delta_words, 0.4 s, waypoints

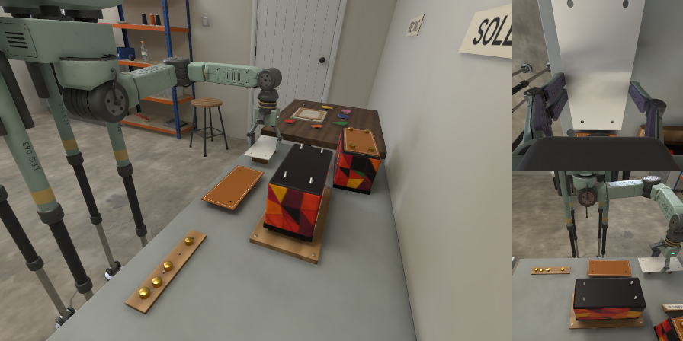R 53 375 858, 0 100 1, 95 0 -32, 93. Base. Camera 1209, 3 49 87, 100 -6 0

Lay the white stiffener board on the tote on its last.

R left 12 up 99 near 122 cw 1 close 6
